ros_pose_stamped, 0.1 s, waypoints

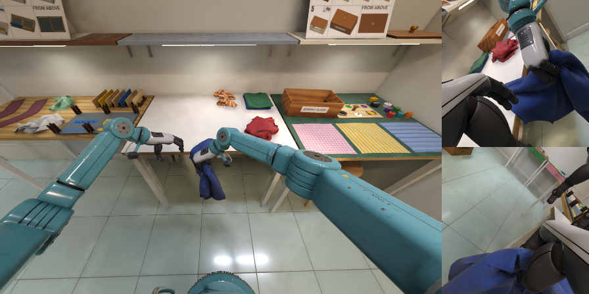R 548 69 789, 0 0 -100, 8 100 0, 0, tips -5 47 118, 19 35 119, 8 49 126. L 581 203 863, 5 -7 -100, -55 83 -9, 73, tips 15 -3 124, 21 -91 125, 4 -91 125. Base. Head -1 46. Camera 158 -1 1340, 70 -1 -72, -2 -100 0
right_pose: {position: {x: 0.5475, y: 0.0690, z: 0.7894}, orientation: {x: -0.040, y: -0.999, z: -0.001, w: 0.000}}
right_gripper: {position: 0.0000}
right_thumb: {thumb_x: -0.0048, thumb_y: 0.0466, thumb_z: 0.1180}
right_index: {index_x: 0.0194, index_y: 0.0352, index_z: 0.1192}
right_middle: {middle_x: 0.0084, middle_y: 0.0491, middle_z: 0.1261}
left_pose: {position: {x: 0.5806, y: 0.2026, z: 0.8632}, orientation: {x: -0.287, y: 0.957, z: -0.043, w: 0.013}}
left_gripper: {position: 0.0727}
left_thumb: {thumb_x: 0.0149, thumb_y: -0.0029, thumb_z: 0.1241}
left_index: {index_x: 0.0212, index_y: -0.0906, index_z: 0.1251}
left_middle: {middle_x: 0.0039, middle_y: -0.0905, middle_z: 0.1251}
base: {forward: 0.0000, left: 0.0000, turn_left: 0.000}
head: {pan: -0.017, tilt: 0.801}

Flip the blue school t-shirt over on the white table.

right_pose: {position: {x: 0.5407, y: 0.0696, z: 0.7892}, orientation: {x: -0.038, y: -0.999, z: -0.001, w: 0.001}}
right_thumb: {thumb_x: 0.0177, thumb_y: 0.0678, thumb_z: 0.1097}
right_index: {index_x: 0.0177, index_y: 0.0270, index_z: 0.1142}
right_middle: {middle_x: 0.0047, middle_y: 0.0377, middle_z: 0.1195}
left_pose: {position: {x: 0.5803, y: 0.2027, z: 0.8635}, orientation: {x: -0.284, y: 0.958, z: -0.041, w: 0.012}}
left_gripper: {position: 0.0741}
left_thumb: {thumb_x: 0.0150, thumb_y: -0.0024, thumb_z: 0.1250}
left_index: {index_x: 0.0215, index_y: -0.0912, index_z: 0.1256}
left_middle: {middle_x: 0.0039, middle_y: -0.0906, middle_z: 0.1250}
base: {forward: 0.0044, left: 0.0000, turn_left: 0.000}
